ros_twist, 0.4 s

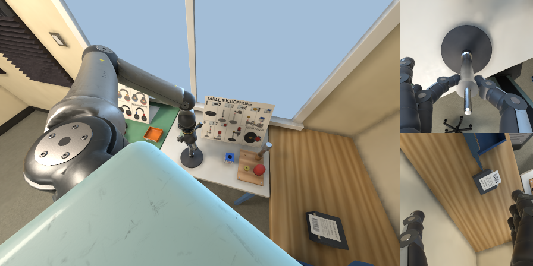R 408 -535 474, 0 0 -100, 0 100 0, 126, tips 0 -75 145, 23 74 147, 0 74 147, -23 74 147. L 367 319 154, -1 0 -100, -17 -99 1, 15, tips 0 18 144, 23 -81 144, 0 -15 146, -23 -78 145. Base. Head 38 55. Camera 110 44 815, 45 36 -82, 62 -78 0

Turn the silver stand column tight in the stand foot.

right_twist: {linear: {x: 0.000, y: 0.001, z: 0.000}, angular: {x: 0.00, y: 0.00, z: 0.00}}
right_gripper: {position: 0.126}
right_thumb: {thumb_x: 0.000, thumb_y: 0.000, thumb_z: 0.000}
right_index: {index_x: 0.000, index_y: 0.000, index_z: 0.000}
right_middle: {middle_x: 0.000, middle_y: 0.000, middle_z: 0.000}
right_ring: {ring_x: 0.000, ring_y: 0.000, ring_z: 0.000}
left_twist: {linear: {x: 0.001, y: 0.001, z: -0.003}, angular: {x: -0.02, y: 0.02, z: -1.07}}
left_gripper: {position: 0.017}
left_thumb: {thumb_x: 0.000, thumb_y: 0.040, thumb_z: 0.015}
left_index: {index_x: 0.000, index_y: 0.000, index_z: 0.000}
left_middle: {middle_x: 0.000, middle_y: -0.057, middle_z: 0.027}
left_ring: {ring_x: 0.000, ring_y: 0.000, ring_z: 0.000}
cmd_vel: {linear: {x: 0.000, y: 0.000}, angular: {z: 0.000}}
head: {pan: 0.00, tilt: 0.00}
